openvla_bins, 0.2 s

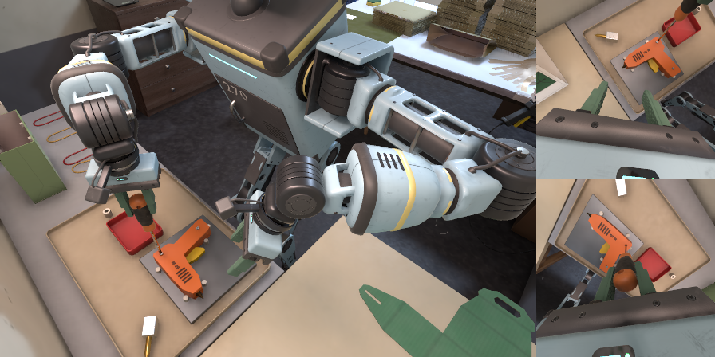R -255 59 619, -1 71 71, -98 12 -13, 33. L -59 139 576, -50 61 61, -1 -71 70, 60. Base. Camera 712, 1 -70 -71

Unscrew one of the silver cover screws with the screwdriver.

128 127 126 128 179 179 2 128 128 128 128 128 128 140 128 128 128
